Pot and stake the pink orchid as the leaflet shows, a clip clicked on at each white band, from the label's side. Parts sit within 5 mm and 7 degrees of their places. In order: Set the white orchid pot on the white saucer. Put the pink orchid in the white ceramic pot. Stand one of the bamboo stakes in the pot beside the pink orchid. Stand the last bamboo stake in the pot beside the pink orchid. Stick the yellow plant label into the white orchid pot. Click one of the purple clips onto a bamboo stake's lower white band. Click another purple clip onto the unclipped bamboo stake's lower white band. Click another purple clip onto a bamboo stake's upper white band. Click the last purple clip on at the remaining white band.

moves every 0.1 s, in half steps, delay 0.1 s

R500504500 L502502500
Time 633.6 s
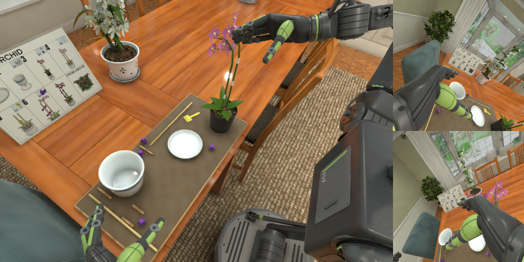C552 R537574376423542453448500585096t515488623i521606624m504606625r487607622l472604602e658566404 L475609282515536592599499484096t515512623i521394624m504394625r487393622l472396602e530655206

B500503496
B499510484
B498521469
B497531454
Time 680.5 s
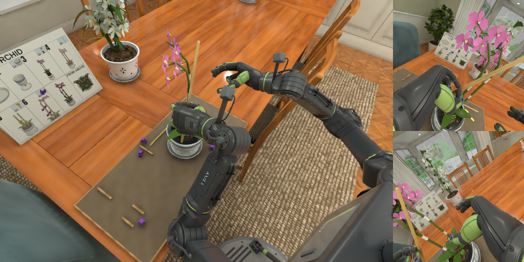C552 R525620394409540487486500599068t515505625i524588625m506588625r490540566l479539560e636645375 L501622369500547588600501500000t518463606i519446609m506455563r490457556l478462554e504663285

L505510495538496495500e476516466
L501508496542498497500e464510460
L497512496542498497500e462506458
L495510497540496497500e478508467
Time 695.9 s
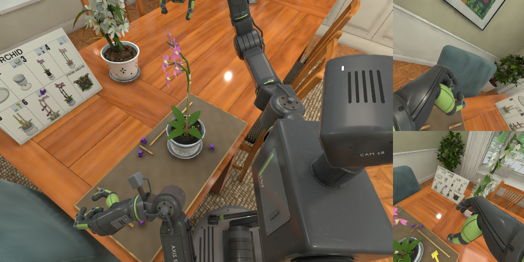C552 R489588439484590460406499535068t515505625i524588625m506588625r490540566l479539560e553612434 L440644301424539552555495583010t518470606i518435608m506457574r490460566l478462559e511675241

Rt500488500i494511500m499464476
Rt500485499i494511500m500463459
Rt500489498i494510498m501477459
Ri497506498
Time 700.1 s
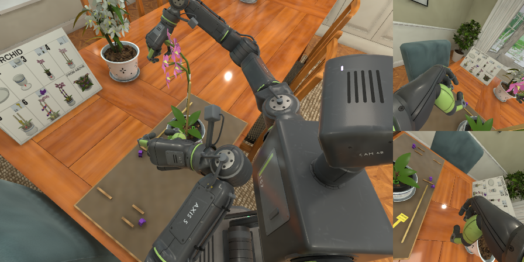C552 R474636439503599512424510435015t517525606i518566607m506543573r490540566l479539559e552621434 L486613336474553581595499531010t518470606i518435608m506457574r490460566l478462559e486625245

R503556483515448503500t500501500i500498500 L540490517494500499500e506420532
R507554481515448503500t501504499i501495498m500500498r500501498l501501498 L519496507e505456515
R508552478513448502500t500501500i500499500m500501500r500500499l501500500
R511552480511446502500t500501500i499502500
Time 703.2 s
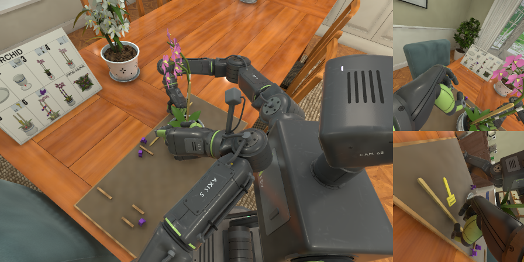C552 R489693416473589463583502444011t517529606i517565608m506544574r490540566l479539560e549637431 L493611340475557578595500531010t518470606i518435608m506457574r490460566l478462559e487608252

R499510496
R500510498
R502510498
R502512498
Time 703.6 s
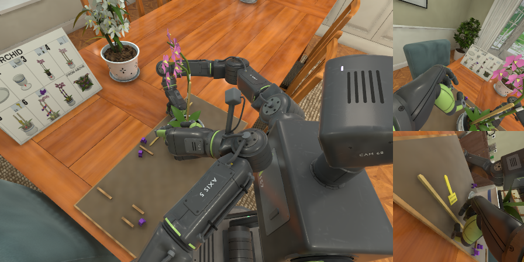C552 R488695416473589463582501443011t517529606i517565608m506544574r490540566l479539560e548639430 L493611340475557578595500531010t518470606i518435608m506457574r490460566l478462559e487608252

R502510498
R502508500
R502508500
R502508498
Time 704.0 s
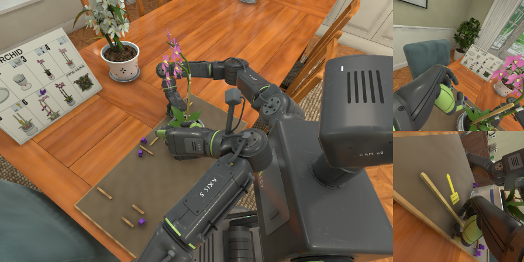C552 R488697415473589463582501443011t517529606i517565608m506544574r490540566l479539560e548639430 L493611340475557578595500531010t518470606i518435608m506457574r490460566l478462559e487608252

R502500498
R502500500
hold
hold
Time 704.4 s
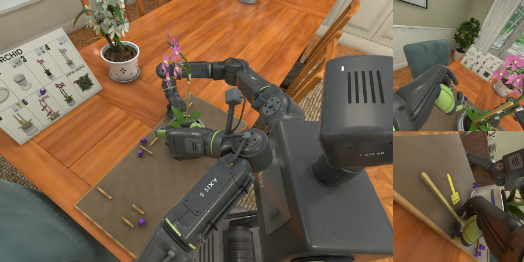C552 R488697415473589463582501443011t517529606i517565608m506544574r490540566l479539560e548640430 L493611340475557578595500531010t518470606i518435608m506457574r490460566l478462559e487608252

hold
hold
Rt500502500i500497500
Rt501505500i501495500
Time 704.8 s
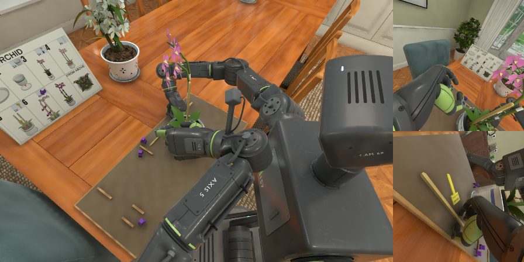C552 R488697415473589463582501443011t517529606i517565608m506544574r490540566l479539560e548640430 L493611340475557578595500531010t518470606i518435608m506457574r490460566l478462559e487608252

hold
Rt500503500i501495500
Rt500502500i501495500
Ri500495500
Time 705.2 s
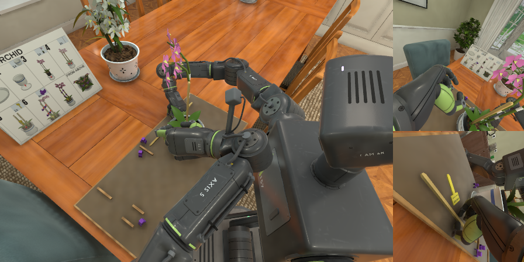C552 R488697415473589463582501443004t518533606i518561608m506544574r490540566l479539560e548639430 L493611340475557578595500531010t518470606i518435608m506457574r490460566l478462559e487608252

Rt500497500i500495500
Ri500495500
Ri501495500
Ri501495499
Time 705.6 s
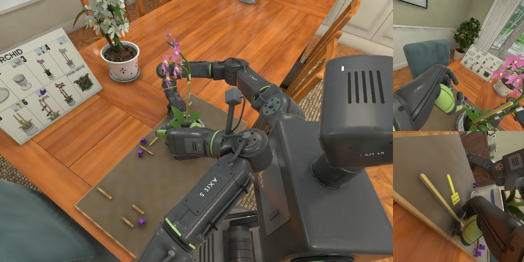C552 R488697416473589463582501443003t518532606i518556608m506543574r490540566l479539560e548639430 L493611340475557578595500531010t518470606i518435608m506457574r490460566l478462559e487608252

Rt500502500i500498499
Rt500505499i500497498m500500497r500500497l500500498
Rt501507498i501496498l501500497
Rt500504498i500497498m500500497r500500497
